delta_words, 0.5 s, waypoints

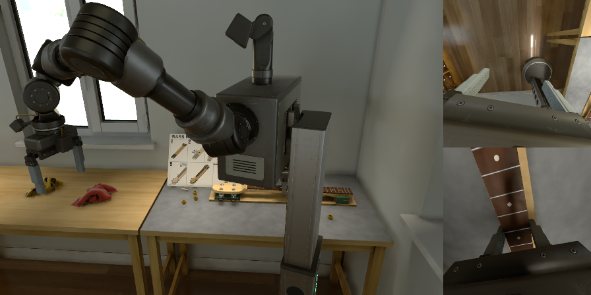R 301 830 1449, -1 100 0, -11 0 -99, 48. L -403 359 707, 0 100 0, 39 0 92, 110. Base. Camera 1692, -1 38 93, 100 2 0

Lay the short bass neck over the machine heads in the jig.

R right 1 down 2 near 3 tipaway 0 close 10 L near 1 B500500500
